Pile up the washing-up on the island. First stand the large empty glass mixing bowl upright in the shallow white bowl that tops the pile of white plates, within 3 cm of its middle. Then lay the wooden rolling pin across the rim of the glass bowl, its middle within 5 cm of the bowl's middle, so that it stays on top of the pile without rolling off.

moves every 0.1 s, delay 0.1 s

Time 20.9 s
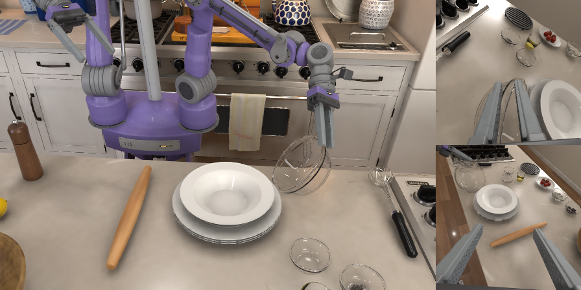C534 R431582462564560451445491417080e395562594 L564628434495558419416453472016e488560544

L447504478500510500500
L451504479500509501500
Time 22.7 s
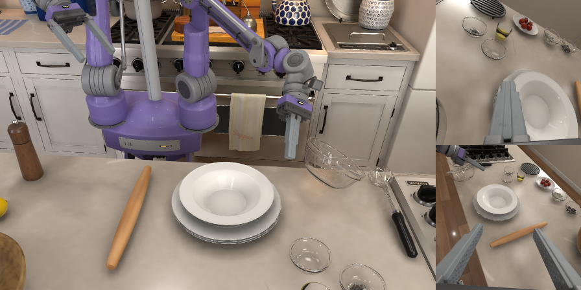C534 R430582462564560451445491417080e395562594 L544629426485558420414453482000e485560546

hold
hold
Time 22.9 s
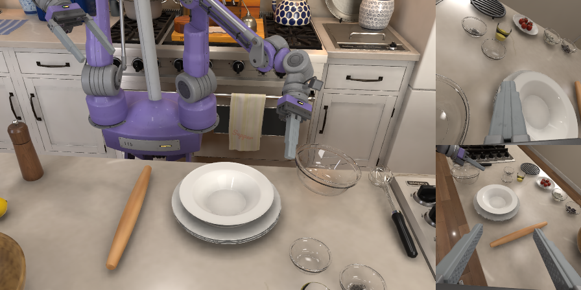C534 R431582462564560451445491417080e395562594 L544629426485558420414453482000e485560546

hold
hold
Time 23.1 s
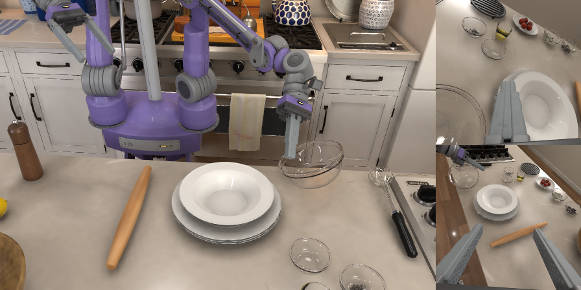C534 R431582462564560451445491417080e395562594 L544629426485558420414453482000e485560546

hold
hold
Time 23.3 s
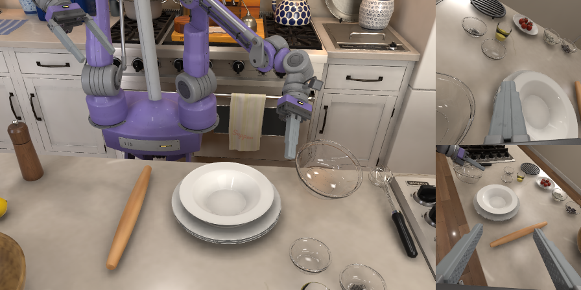C534 R431582462564560451445491417080e395562594 L544629426485558420414453482000e485560546

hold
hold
